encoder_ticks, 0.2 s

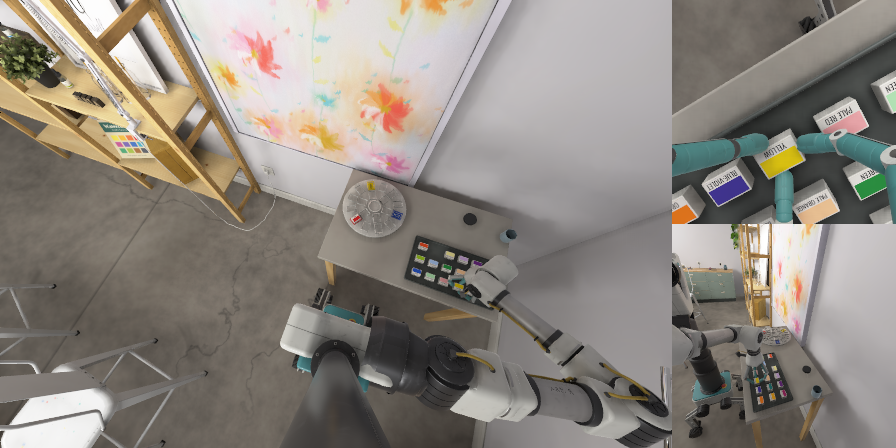R joints 55 86 -92 133 61 -65 25, 336 -396 28, 0 0 -100, 89 46 0, 26, tips 0 -21 199, 16 9 199, -16 10 199. Torso joints 429. Base. Camera 34 6 1128, 34 12 -93, 31 -95 -1
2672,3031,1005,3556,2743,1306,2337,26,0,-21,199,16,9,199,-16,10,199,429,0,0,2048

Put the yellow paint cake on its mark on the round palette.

2692,3032,1027,3575,2773,1271,2311,11,0,-15,197,7,4,196,-7,4,196,429,0,0,2048
